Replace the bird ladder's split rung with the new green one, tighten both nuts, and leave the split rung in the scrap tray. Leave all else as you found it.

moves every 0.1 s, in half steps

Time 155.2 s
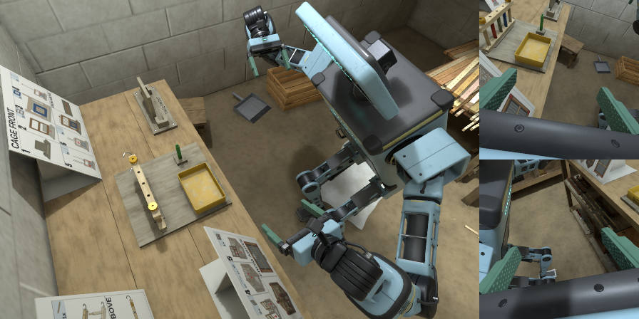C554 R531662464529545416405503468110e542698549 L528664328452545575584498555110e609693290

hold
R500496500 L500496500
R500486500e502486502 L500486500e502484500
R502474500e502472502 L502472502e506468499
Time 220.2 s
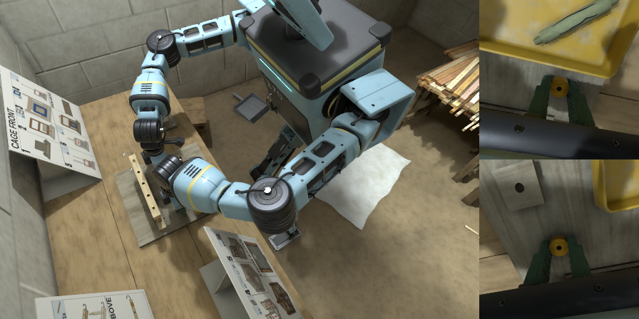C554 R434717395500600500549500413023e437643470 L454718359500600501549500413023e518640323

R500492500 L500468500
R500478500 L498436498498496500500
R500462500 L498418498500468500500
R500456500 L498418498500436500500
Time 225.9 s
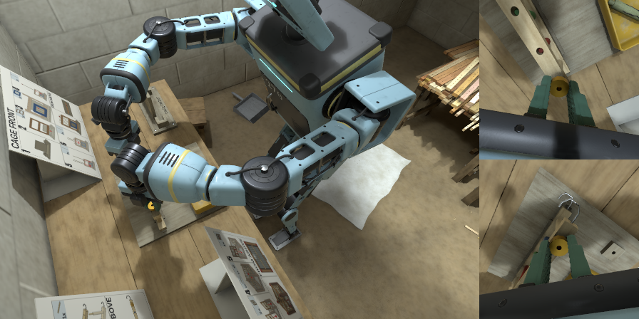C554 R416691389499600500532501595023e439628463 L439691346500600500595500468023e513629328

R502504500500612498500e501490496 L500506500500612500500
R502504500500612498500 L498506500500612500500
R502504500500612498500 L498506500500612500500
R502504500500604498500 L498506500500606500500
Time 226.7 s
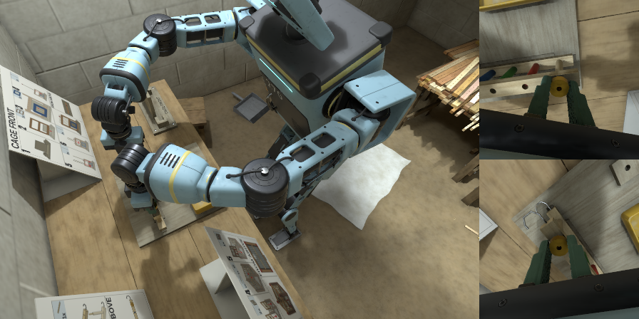C554 R416691389499600500599501512023e439626462 L439691346500600500512500401023e514630328

hold
R502504498500498498523 L498506500500500500523
R502504498500494498500 L500508500500496500500
R500504500500482500500 L500508500500484502500
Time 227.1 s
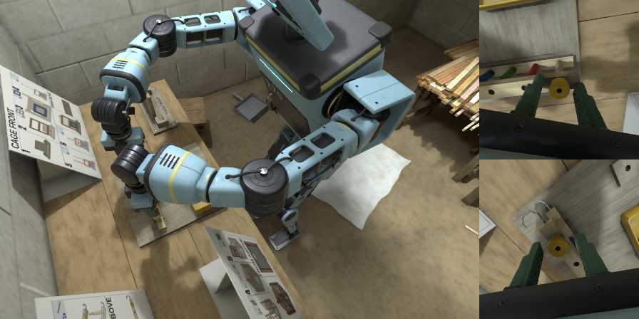C554 R416692389500600500599500515046e439626462 L439692346500600500515500401046e513630328

R500500500500446500500 L500502500502446502500e502492498
R500500500500408500500 L500500502502408500500
R500500500500390500500 L500498500500390500500
R498502502500386500500 L500498500500386500500
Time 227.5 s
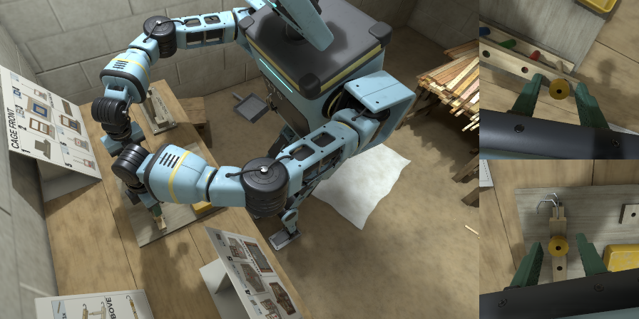C554 R417692389500600500568500573046e439627462 L439692347500600500574500432046e514629328

R498502502500386500500 L500500500502386500500
R500500500500386500500 L500500500502386500500
R500500500500386500500 L500500500500386500500
R500500500500386500500 L500498500500386500500
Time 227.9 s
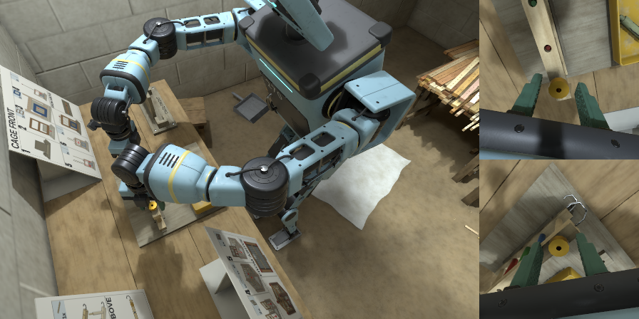C554 R416692389500600500489500599046e439628462 L439692346500600500599500511046e514628328

R500502500500386500500 L500500500502386500500
R500500500498386500500 L500500500502386500500e500490500
R500500500498386500500e498498502 L500502500500386500500
R500500500500386500500 L500500500500388500500
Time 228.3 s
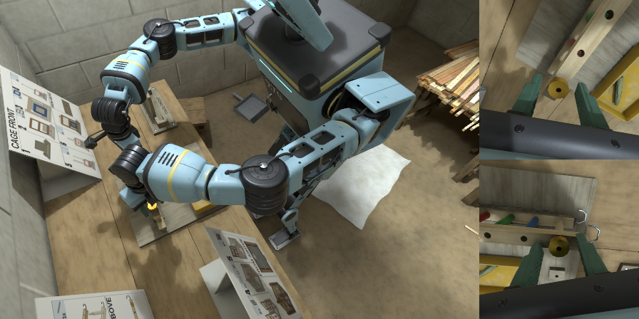C554 R416692389500600500418500558046e439629463 L439692347500600500558500582046e513627328

R500500500500386500500 L500498500500386500500
R500504500500386500500 L502502500502386500500
R498500500500386500500 L500500500502386500500
R500500500500386500500 L500500500500386500500
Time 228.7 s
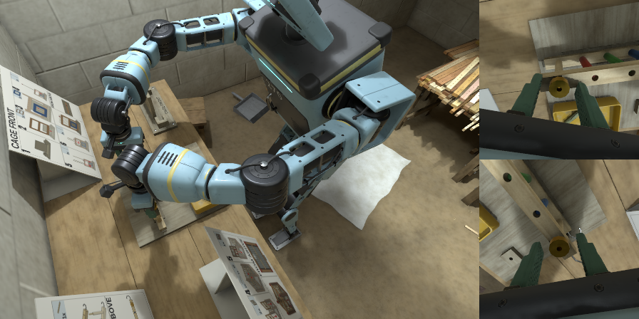C554 R416692389500600500403500476046e439630463 L439692346500600500476500597046e513626328

R500500500498386500500 L500500500500386500500
R500500500498386500500 L500500500502386500500
R500500500500388500500 L500500500502386500500
R502502500500388500500 L500502500500388500500e497486505
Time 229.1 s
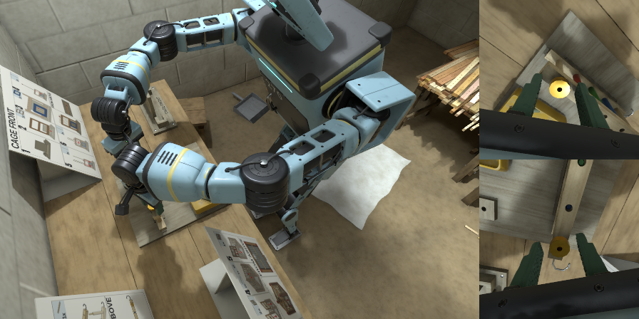C554 R416692389500600500453500412046e439631463 L439692346500600500411500546046e513625328

R500502500500386500500 L500500500500388500500
R500500500500386500500 L500498500500386500500
R500500500500388500500 L500502500502386500500
R500500500500386500500 L500502500502386500500
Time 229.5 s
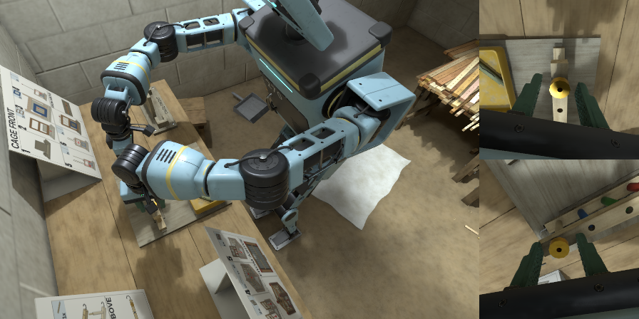C554 R416692389500600500536500407046e439631463 L439692346500600500407500464046e513623329

R500500500500388500460 L500500500502388500460
R500500500500416500460e500494500 L500498500500416500460
R500500500500452500460 L500500500500452498461
R500500500500480500500 L502502500500480498500
